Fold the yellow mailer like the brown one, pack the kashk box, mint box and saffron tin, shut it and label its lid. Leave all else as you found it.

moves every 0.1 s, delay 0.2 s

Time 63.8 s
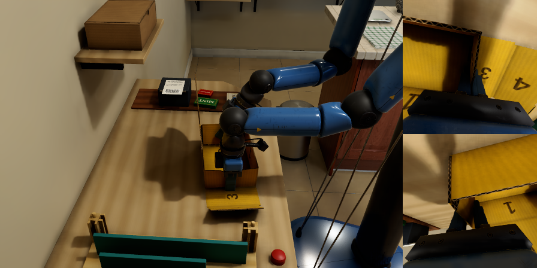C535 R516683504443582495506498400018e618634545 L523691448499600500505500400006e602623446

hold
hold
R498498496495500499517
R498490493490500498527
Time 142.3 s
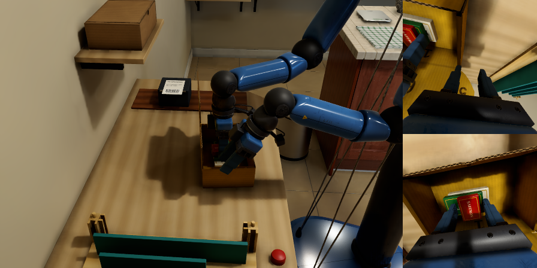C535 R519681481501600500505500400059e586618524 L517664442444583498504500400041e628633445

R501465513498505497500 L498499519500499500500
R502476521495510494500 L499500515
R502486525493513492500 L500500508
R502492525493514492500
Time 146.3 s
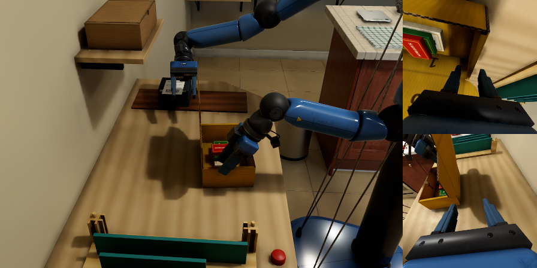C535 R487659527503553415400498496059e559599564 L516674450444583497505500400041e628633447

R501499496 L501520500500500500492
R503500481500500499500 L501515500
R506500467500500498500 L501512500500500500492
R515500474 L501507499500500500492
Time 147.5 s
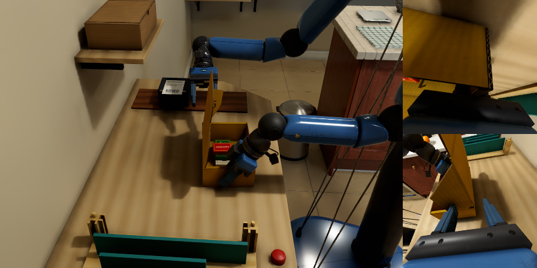C535 R505658511503553415400500496059e582621556 L517687450445584499503501400014e629633447

R497482470
R496483470
R495490480
R492497492
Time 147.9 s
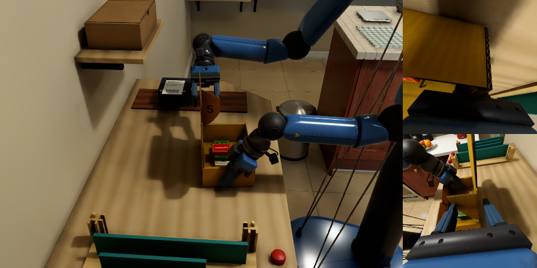C535 R506651500505554416400500495059e583622552 L517687450445583498504500400013e629633447

R492500499499501500492
R494501500
R496501500500500500492
hold
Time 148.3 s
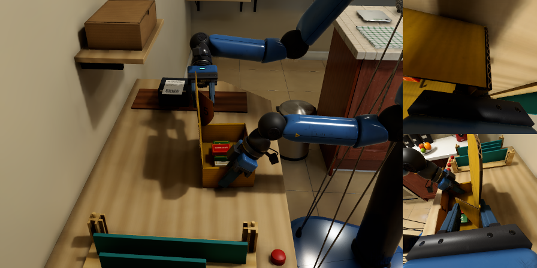C535 R504649496504553415400501495043e581620550 L517687450445584498505500400013e629633447

R498501500500500500492
hold
R499501500500501500492
hold
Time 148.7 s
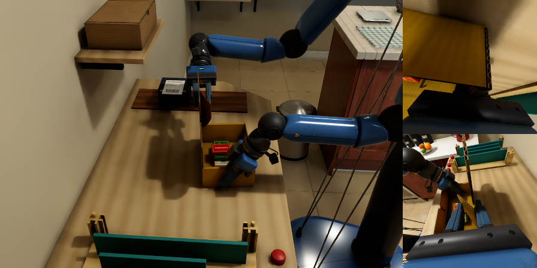C535 R503649496505553415400500495028e580620550 L517687450445584497505500400013e629633447

R499501500500500500492
hold
R498501500500500500494
L500507499
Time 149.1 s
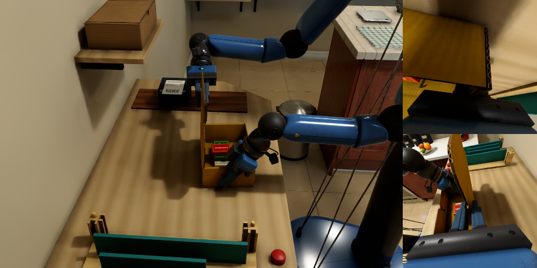C535 R503649496504553415400500495013e580620550 L517687450445584498505500400013e629633447

R499501500501501500496 L500512499
L500515499500500501523
L500515499
R496501499500502499497
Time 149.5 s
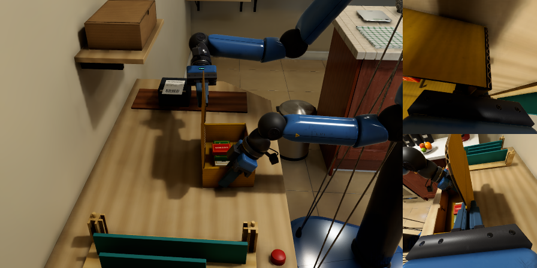C535 R504649496505553415400500494008e580620550 L517687450445584498504500400013e628633447

hold
R496501498500502500497
hold
L500508498
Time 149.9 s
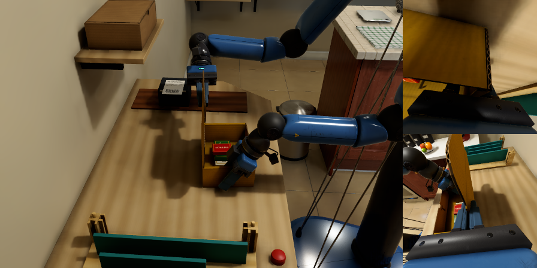C535 R504649496505553415400500494008e580619550 L517688450446584498504500400036e628633447

L499495498
L499478499
R499501499501502500500 L499459499
R501501500501501500497 L500451497501500501500
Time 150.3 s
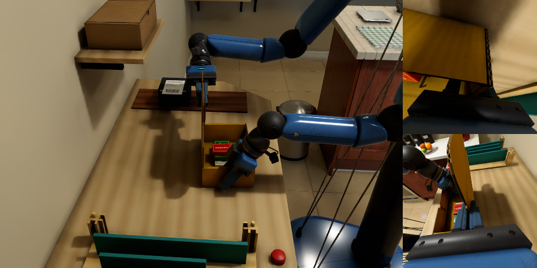C535 R503649496505552415400500494007e580620550 L517686450446584498504500400036e628633447

L500453492503501499500
L499461485507501496500
L498473478511503492500
L498482474514504489500
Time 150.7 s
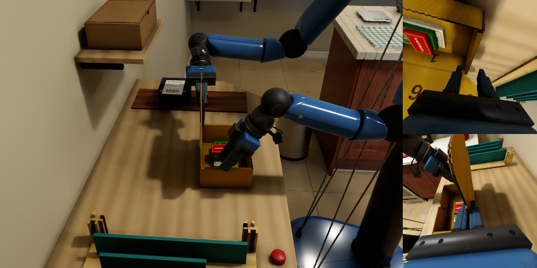C535 R503649496504553415400500495007e580620550 L517665447446584501503504400036e627633446

L499486472515504488500
L499485472514505489500
L499484473514505489500
L496485476515504488492
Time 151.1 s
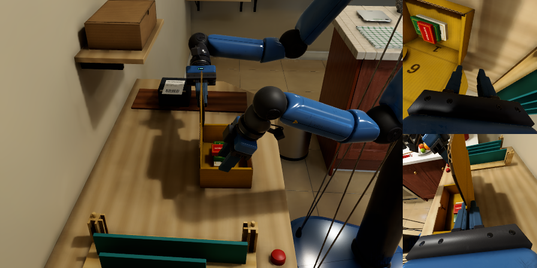C535 R503649496505553415400500495007e580620550 L517657435461589523500525403036e616629440

L487487481514504488500
L479489487514504489492
L475492495513504490500
L474495501512503491492
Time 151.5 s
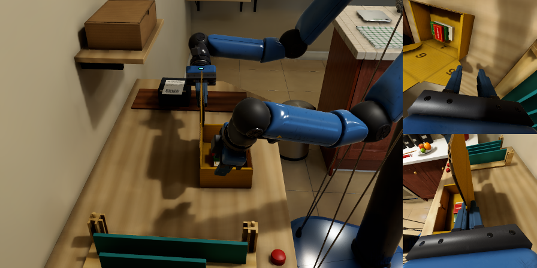C535 R503649496504553415400500495007e580620550 L513651426479587545499546411036e600620428

L476497506510503493500
L479498510507502495500
L481498513506502496492
L487499519504501497500
